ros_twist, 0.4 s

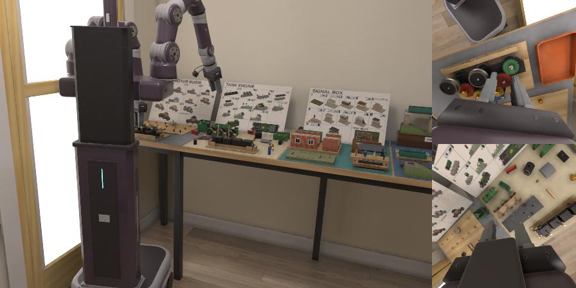R 407 -373 258, 38 -20 -90, -71 -69 -14, 40. L 384 42 54, -1 0 -100, 69 73 -1, 32. Base. Camera -1591 -627 507, 96 12 -26, 13 -99 3

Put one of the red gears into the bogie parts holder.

right_twist: {linear: {x: 0.000, y: 0.000, z: 0.000}, angular: {x: 0.00, y: 0.00, z: 0.00}}
right_gripper: {position: 0.040}
left_twist: {linear: {x: -0.001, y: -0.002, z: 0.023}, angular: {x: 0.00, y: 0.00, z: 0.00}}
left_gripper: {position: 0.000}
cmd_vel: {linear: {x: 0.000, y: 0.000}, angular: {z: 0.000}}
